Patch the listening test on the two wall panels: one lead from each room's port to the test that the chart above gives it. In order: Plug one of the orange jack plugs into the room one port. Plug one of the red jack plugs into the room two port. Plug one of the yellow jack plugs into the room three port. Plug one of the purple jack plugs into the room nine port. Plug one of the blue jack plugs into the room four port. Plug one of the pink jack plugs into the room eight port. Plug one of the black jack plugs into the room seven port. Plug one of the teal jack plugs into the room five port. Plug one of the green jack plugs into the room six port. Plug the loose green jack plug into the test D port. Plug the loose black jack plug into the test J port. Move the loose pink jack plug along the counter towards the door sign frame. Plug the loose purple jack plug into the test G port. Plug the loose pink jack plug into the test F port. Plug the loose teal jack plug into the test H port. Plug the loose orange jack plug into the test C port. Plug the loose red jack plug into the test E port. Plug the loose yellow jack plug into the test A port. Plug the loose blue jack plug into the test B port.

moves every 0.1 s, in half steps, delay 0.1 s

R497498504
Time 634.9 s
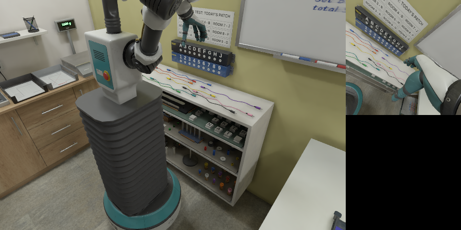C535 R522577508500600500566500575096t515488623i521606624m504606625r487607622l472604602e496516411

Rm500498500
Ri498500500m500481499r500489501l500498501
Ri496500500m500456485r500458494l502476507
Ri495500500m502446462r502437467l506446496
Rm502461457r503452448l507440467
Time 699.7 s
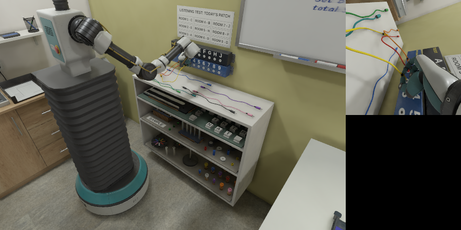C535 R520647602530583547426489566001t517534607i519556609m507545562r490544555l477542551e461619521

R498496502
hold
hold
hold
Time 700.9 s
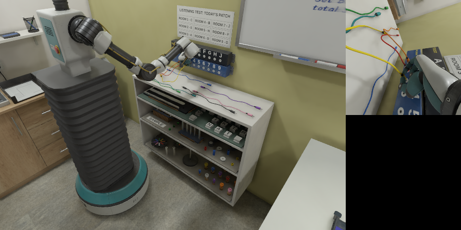C535 R521647602532581548426490567001t517534607i518556608m507545562r490544555l477542551e460620521

R500496502
R501496504t503514492i503487491
R503496506t503516491i504485490
R503496506t503519489i504483488
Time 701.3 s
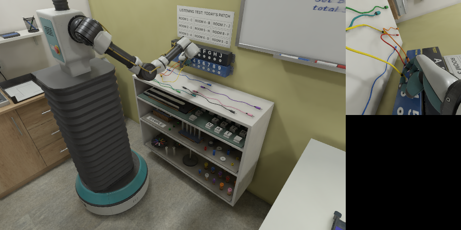C535 R521647603533581549426490566001t517534607i518556608m507545562r490544555l477542551e461620521

R503496505t503521487i505481487
Rt503523484i505479484
Rt504525482i506478482
hold
hold
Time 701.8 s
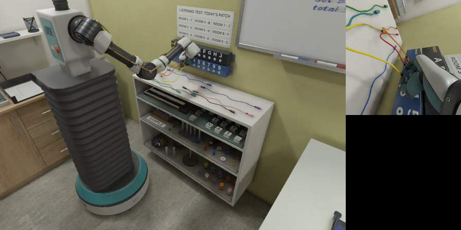C535 R522647603533581549426489566001t517534607i519556608m507545562r490544555l477542551e461619522

R498496498t502520488i504482488
Rt501507496i502493496
R496496497t500499500i500501500
Rt500496500i499503500
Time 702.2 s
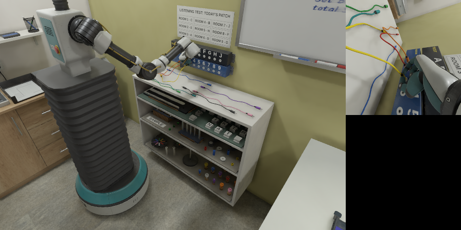C535 R522647603533581549426490566001t517535607i519557608m507545562r490544555l477542551e461619522

Rt500495501i499504500
Rt500497500
R492500497t500501500i499503500m500499505r500499502l501498503
R489502492t500506499i500494499m500499512r500497511l501497509
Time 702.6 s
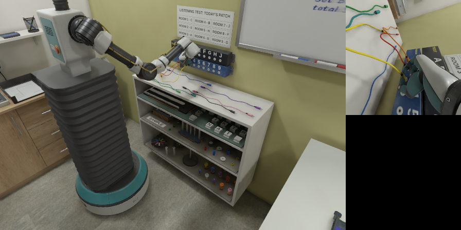C535 R522647603533581549426490567007t517530607i518560609m507545562r490544555l477542551e461619522

R489502490i501494499l501497508
R489502492i501494499
R491502495t500499499i500499499
R496498499t501502498i501497498m500500499r500500499l501500499
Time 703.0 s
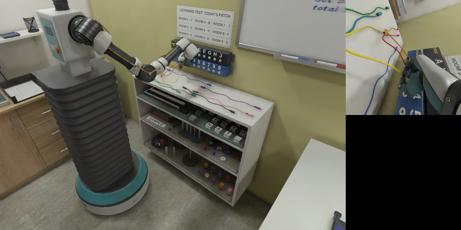C535 R520648601533581549426490567000t517535607i519556608m507544574r490540566l478539559e460621519

Rt501505497i501494497m500500497r500500497l501500497
Rt501507497i501493497
R499494504t501505498m500500497r500500497l501500497
R501494506t500503500i500496499m500500497r500500497
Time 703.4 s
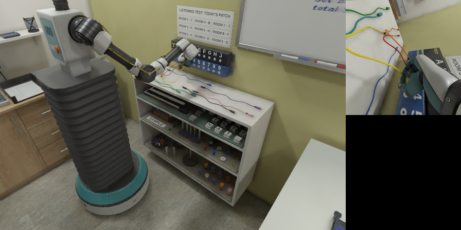C535 R520648601533581549426490567000t518537605i519554607m507544571r490540563l479539557e460621519

R505494509t500502500m500500497r500500497l501500498
R507494511t500503499i501496498m500500497r500500497l500500498
R506494513t500505498i501495497m500500497l500500498
R506494513i501494497m500500497r500501497l500501498
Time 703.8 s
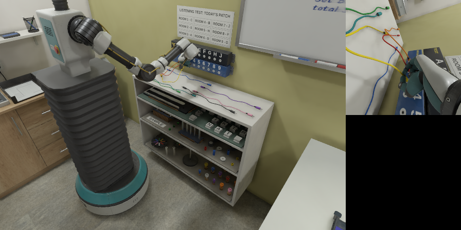C535 R520648602532581549426489566000t518537605i519554607m507544568r490540560l479539554e460620521

R508494513t500506498m500500497
R510494514t500507498i501493497l500501499
Rm500501498r499501499l500501499
hold
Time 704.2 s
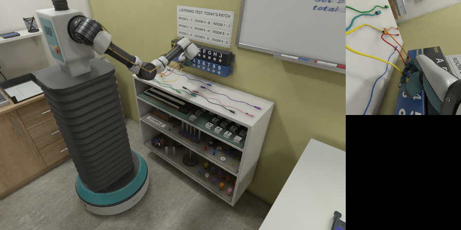C535 R521648603532581549426489566000t518537604i519553607m507544564r490541557l479540552e461619523

Rr500501499l500501499
hold
R507494509
R501494504
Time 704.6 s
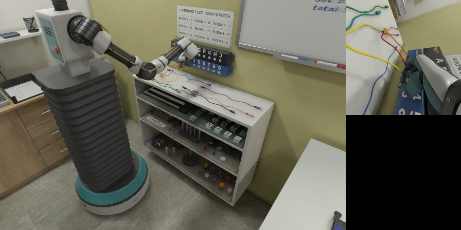C535 R521648603532581549426490566000t518537605i519553607m507545563r490542556l478541551e461619523

R496494497t500506498r499501499
R496496497t500504499i501497498m500499502r500500501l500500501
Rt500498500i500504499m499499506r500499504l500499503
Rt500494502i499509500m499499510r500499506l501498507
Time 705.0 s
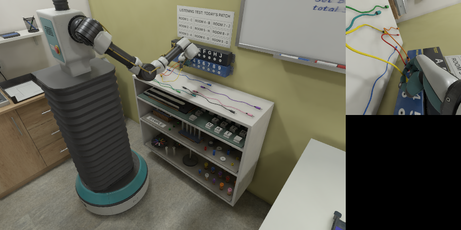C535 R521648603533581549426490566000t518537605i519553608m507545563r490542556l478541551e460620521

Ri499509500m500500509r500499505l500499504
R496496499t500496501m500500505r500500502
R496492497t500499500i500502501r500500502l500500502
R489476492r500500502
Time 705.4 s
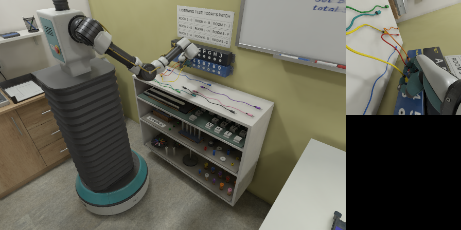C535 R521648603533581549426490567007t518531607i518562607m506544574r490541562l478540556e460620521

R486460482500502502500r500500502
R492468458494512513500r500500502l501500501
R501486436490522527500t500499500
R516502428487532535500r500499501
